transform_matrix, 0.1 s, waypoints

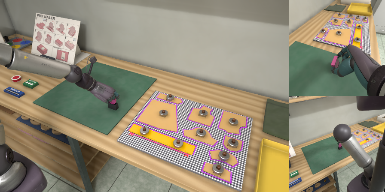R 593 -89 92, 55 12 -82, 2 -99 -13, 22, tips 15 22 124, 15 72 125, 6 45 63, -10 43 56, -22 41 51. Base. Camera -83 -621 746, 70 36 -61, 45 -89 -1
matrix: 0.832 0.017 0.554 0.593 -0.058 -0.991 0.117 -0.089 0.552 -0.130 -0.824 0.092; gripper: 0.022; thumb: 0.015 0.022 0.124; index: 0.015 0.072 0.125; middle: 0.006 0.045 0.063; ring: -0.010 0.043 0.056; little: -0.022 0.041 0.051
base: 0.000 0.000 0.000

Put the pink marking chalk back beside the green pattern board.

matrix: 0.847 0.024 0.532 0.593 -0.058 -0.989 0.137 -0.088 0.529 -0.147 -0.836 0.083; gripper: 0.007; thumb: 0.015 0.032 0.122; index: 0.016 0.063 0.123; middle: 0.006 0.044 0.063; little: -0.021 0.041 0.052
